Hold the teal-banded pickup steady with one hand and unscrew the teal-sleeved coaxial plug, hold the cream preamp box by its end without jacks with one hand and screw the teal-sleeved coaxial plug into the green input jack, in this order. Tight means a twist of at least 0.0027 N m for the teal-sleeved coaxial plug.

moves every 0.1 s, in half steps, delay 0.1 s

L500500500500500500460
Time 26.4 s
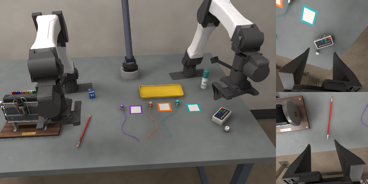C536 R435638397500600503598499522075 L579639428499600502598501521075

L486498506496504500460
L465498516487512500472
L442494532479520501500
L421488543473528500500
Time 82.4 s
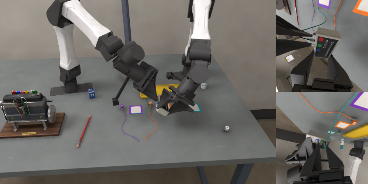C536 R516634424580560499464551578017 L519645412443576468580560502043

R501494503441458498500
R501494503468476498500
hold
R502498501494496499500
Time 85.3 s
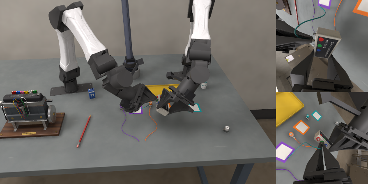C536 R515636426579561499552432447005 L519645412443576468580560502043

R501500498525522499500
hold
R500498500494496499500
R496500498462470501500
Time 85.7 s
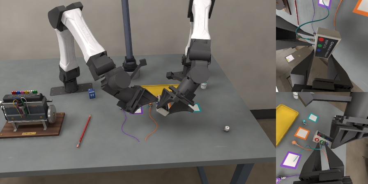C536 R515636425579561498542443429017 L519645412443576468580560502043

R495502496428442502500
R500502496405424502500
R502504496397418501500
R500504496394418502500
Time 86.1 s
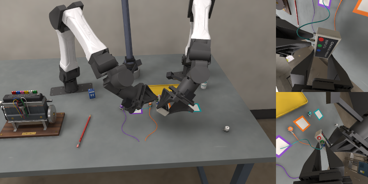C536 R515636425579562499560422482017 L519645412443576468580560502043

R502502496394418502500
R503494499394418502500
R504490497393418501500
R504488497394418499500
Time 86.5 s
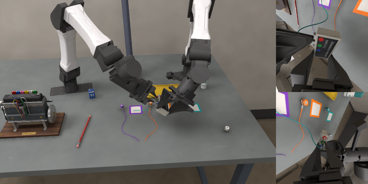C536 R515636424579562499548440564017 L519645412443576468580560502043

R504488497392418498500
R504488497392418498500
R503490499394420499500
R504494500393420501500
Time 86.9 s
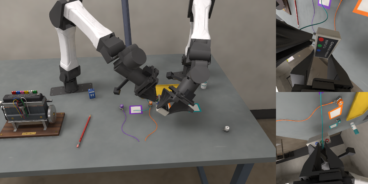C536 R515635424579561498501502600017 L519645412443576468580560502043

R504498502393420501500
R503498504397422501500
R501496503409430500489
R502494501440456499500
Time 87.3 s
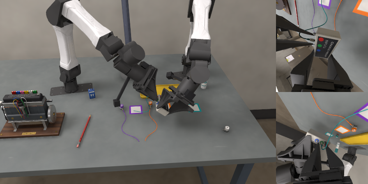C536 R516635424579561499454561565017 L519645412443576468580560502043

R500496500471480499500
hold
R499498502504504500500
R498504499539530502497
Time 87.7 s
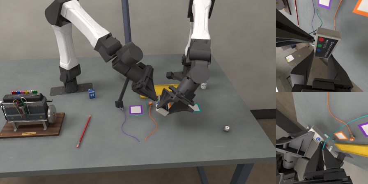C536 R516635424580561498447571546005 L519645412443576468580560502043

R495508496577558502500
R496510498602576501500
R496510498609582500507
R496508498608582502500
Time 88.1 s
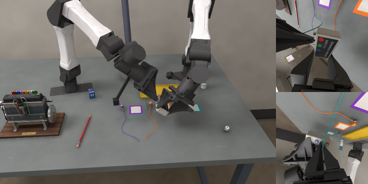C536 R516635424580561499473538589005 L519645412443576468580561502043

R495508497606582501500
R495506497606582501500
R495506497606582501500
R496506498606582501500
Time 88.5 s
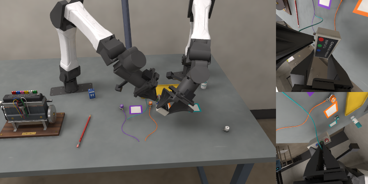C536 R515636424580561499524469592005 L519645412443576468580561502043

R496504498604582502500
R496498498605582500500
R498494499604582498500
R498494499604582498500
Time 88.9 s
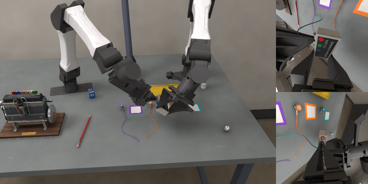C536 R515636425579561499559424529005 L519645412443575468579561502043

R498494499602582497500
R500494500597578498500
R503496504588570499512
R502498501556546499500
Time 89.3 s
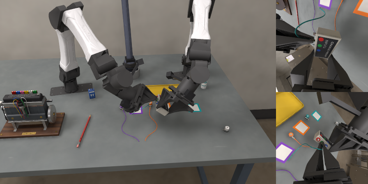C536 R515636426579561499551432448005 L519645412443575468579561502043

R499498497525522499500
hold
R500498500494496499500
R498500499463470502500
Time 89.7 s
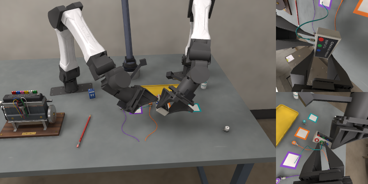C536 R515636425579561498542443429017 L519645412443575468579561502043

R496502498428442502500
R500500496405424502500
R501502498396418502500
R500504496394418502500
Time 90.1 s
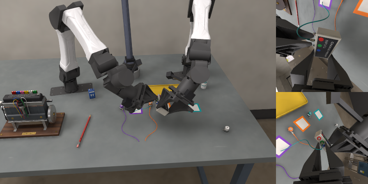C536 R515636425579562499560422482017 L519645412443575468579561502043

R502504496394418502500
R502496496394416502500
R504490497393418501500
R504490497392418498500
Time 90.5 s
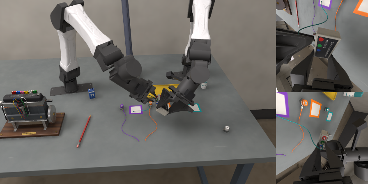C536 R515636425579562499548440564017 L519645412443575468579561502043

R504490497392418498500
R504492497394418499500
R503492499393420501500
R504494500393420501500
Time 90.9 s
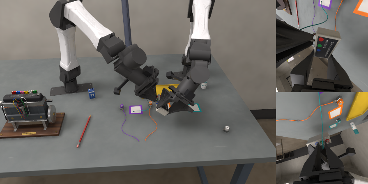C536 R516635424580561499500502600017 L518645412443575468579561502043

R504496500393420501500
R504496502404426500500
R501496503415436501500
R499494502442458500500
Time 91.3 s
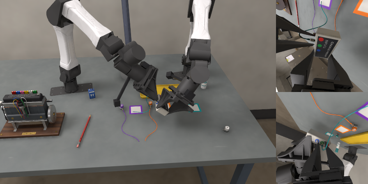C536 R516635424579561499455560566017 L519645412443575468579561502043

R499496502467478499500
R500496500487490498500
hold
R500498504498498499500
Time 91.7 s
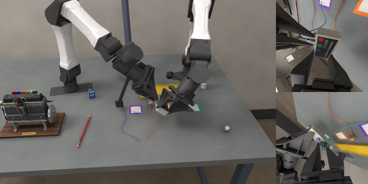C536 R516634424580561498447571546017 L519645412443575468579561502043

hold
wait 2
R498496499499500502500
R496494500499500502489
R497492501
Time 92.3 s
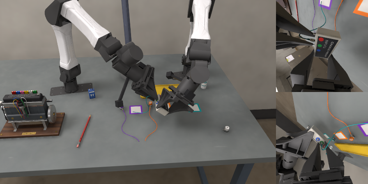C536 R516635424579561498446571546017 L519645412443575468579561502043

hold
hold
R498496499506506501500
R497502496539530502497
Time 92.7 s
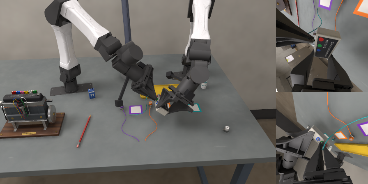C536 R516634424579561498446571546005 L518645412443575468579561502043

R496508494577558502500
R496510494599576502500
R495510496606584501506
R495510496604584502500
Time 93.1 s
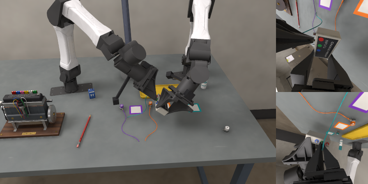C536 R515635424579562499472537589005 L518644412442575468579561502043

R495508496604584502500
R496508498606584503500
R496508498606586501500
R496508498606586501500
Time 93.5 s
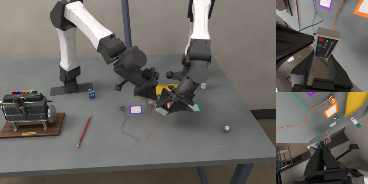C536 R515636424579562499524470592005 L518645412442575468579561502043

R498508499605584500500
R498502499605584500500
R498496499604584498500
R498496499604584498500
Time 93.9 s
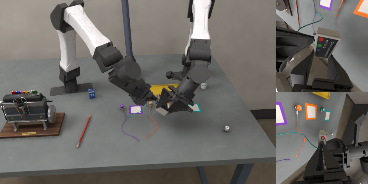C536 R515636425578562498560425529005 L518644412442575468579561502043

R499496497602582497500
R500496500597578498500
R502498501585570499512
R500498500555546501500
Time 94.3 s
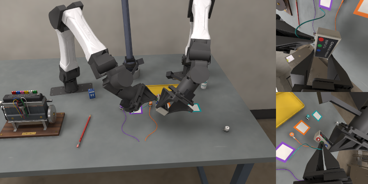C536 R515636426579562499552433447010 L518644412442575468579561502043

R499498497525522499500
hold
R500500500494496499500
R496500498462470501500
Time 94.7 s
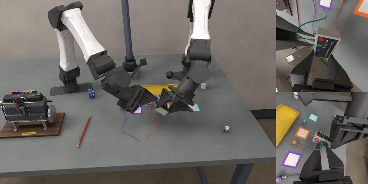C536 R515636425578562498543444429017 L518644412442575468579561502043

R495502496428442502500
R500502496405424502500
R502504496399418502500
R500504496396416502500
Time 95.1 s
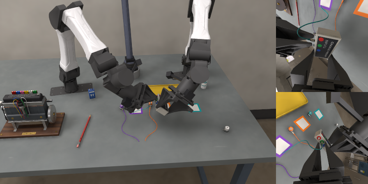C536 R514636425578562498561423482017 L518644412442575468579561502043

R502502496396416502500
R504494497394416502500
R504490497393416501500
R502490496394416499500
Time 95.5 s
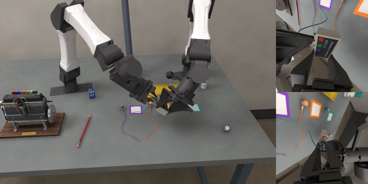C536 R515636425578563499549441564017 L518644412442575468579561502043

R502490496392418498500
R504490497392418498500
R503490499394418499500
R504492500394416499500
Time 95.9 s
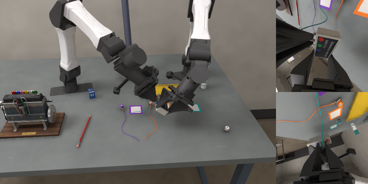C536 R515635424579562498501502600017 L518644412442575468579561502043

R504494502394418502500
R503496504399424502500
R503496504409430500489
R501496503440454499500
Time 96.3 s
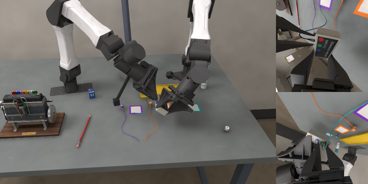C536 R516635424579562498454560565017 L518644412442575468579561502043

R500496500471478499500
hold
R499498502504504500500
R498504499538530499497
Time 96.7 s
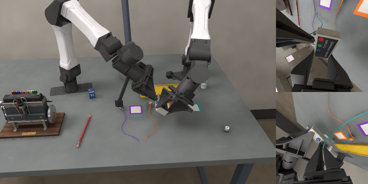C536 R516635424579562498446571546005 L518644412442575468579561502043

R495508496575558501500
R496510498599576502500
R496508498608582502507
R496508498609586500500
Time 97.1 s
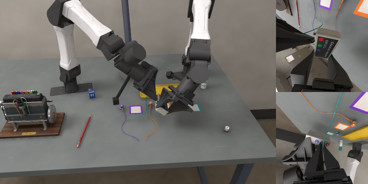C536 R515635424579562498472538588005 L518644412442575469579561502043

R496506498606584501500
R496506498606584501500
R496506498606584501500
R496506498605584500500
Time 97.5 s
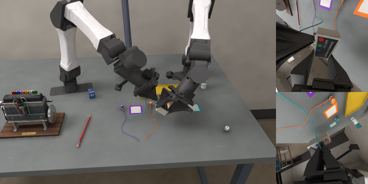C536 R515636424579562499525470592005 L518644412442575469579561502043

R497506496602584501500
R497500496603584499500
R498496495604584498500
R497494496605584496500
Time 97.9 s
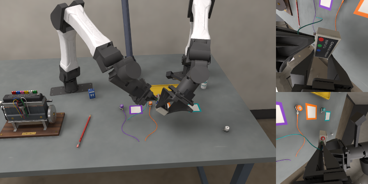C536 R515636425578562499560425529005 L518644412442575468579561502043

R499496497602584497500
R501496498597580498500
R502496501587572500512
R501498498556546499500
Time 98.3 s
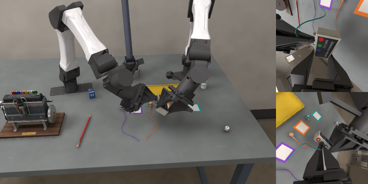C536 R515636426579562499552433448006 L518644412442575468579561502043

R500498496525522499500
R501498498
R498498499494496499500
R495500497462470501500
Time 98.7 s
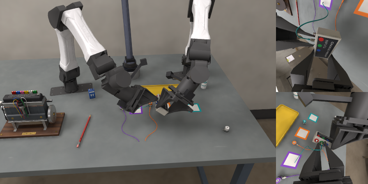C536 R515636425579562498543444429017 L518644412442575468579561502043

R495502497429442503500
R498502495405424502500
R501504498399418502500
R500504496396416502500
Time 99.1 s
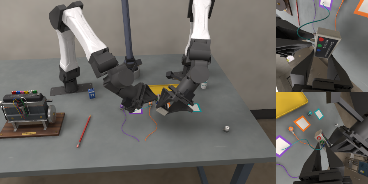C536 R514636425578562498561423482017 L518644412442575468579561502043

R502502496396416502500
R502494496394416502500
R502490496394416499500
R504488497394416499500
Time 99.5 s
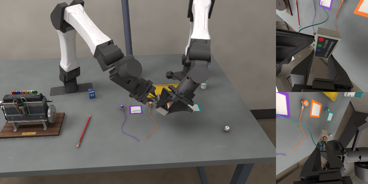C536 R514636425578563499549441564017 L518644412442575468579561502043

R504488497394418499500
R504488497392418498500
R503490499394418499500
R504494500394418499500
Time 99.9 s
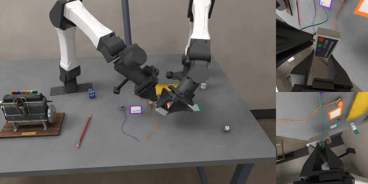C536 R515635424579562498501502600017 L518644412442575468579561502043

R504498500394418502500
R503498504403424502500
R501496503415436501500
R501494503443456499500
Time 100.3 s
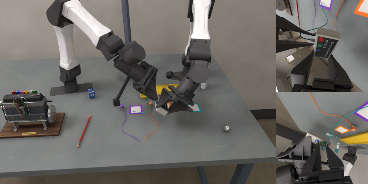C536 R516635424579562499454559566017 L518644412442575468579561502043

R501496503468476498500
R502496501
R500498500496496500500
R499498502
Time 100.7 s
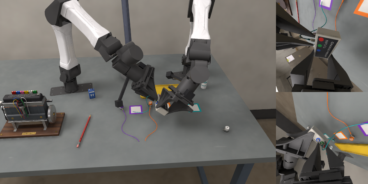C536 R516634424579561498446571546017 L518644412442575468579561502043

hold
R502496501498500499500
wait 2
R500496500
R500496500498500499489
hold
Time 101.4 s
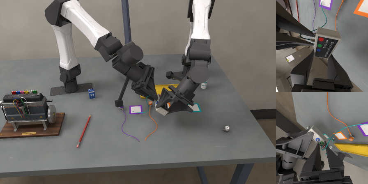C536 R516635424579562498446571545017 L518644412442575468579561502043

hold
hold
R500498500507504499500
R496500498540530500497
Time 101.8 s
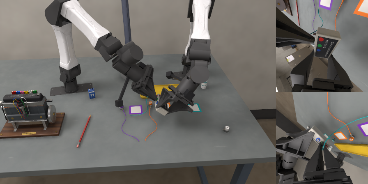C536 R516635425579561498446571545005 L518644412442575468579561502043

R496504498575558501500
R496504498600578500500
R496504498606584501506 L496488494
R496504500609584500500
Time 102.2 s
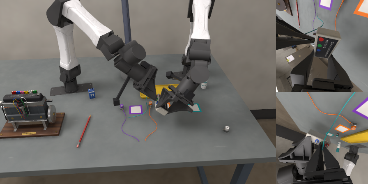C536 R515635424579562498466546582005 L518644412442575468579561502043

R496504500607584499500
R497502501606584498500
R497502501606584501500
R497502501606584501500
